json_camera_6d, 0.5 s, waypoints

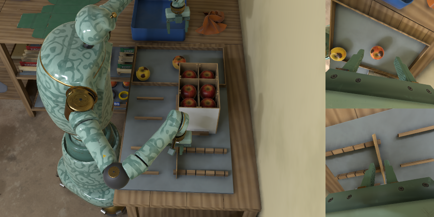R 57 174 1552, 2 61 79, -100 -2 4, 24. L 73 -386 1883, 2 62 78, 99 -10 6, 76. Base. Camera 1454, -2 -62 -79
{"right": {"position": [0.057, 0.174, 1.552], "rotation": [-0.040, 0.793, -0.608, -0.999, -0.020, 0.039], "gripper": 0.024}, "left": {"position": [0.073, -0.386, 1.883], "rotation": [-0.117, -0.776, 0.620, 0.993, -0.104, 0.057], "gripper": 0.076}, "base": [0.000, 0.000, 0.000]}

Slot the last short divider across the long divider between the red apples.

{"right": {"position": [0.060, 0.200, 1.583], "rotation": [-0.050, 0.792, -0.608, -0.999, -0.029, 0.044], "gripper": 0.024}, "left": {"position": [0.073, -0.386, 1.883], "rotation": [-0.117, -0.776, 0.620, 0.993, -0.104, 0.057], "gripper": 0.076}, "base": [0.000, 0.000, 0.000]}
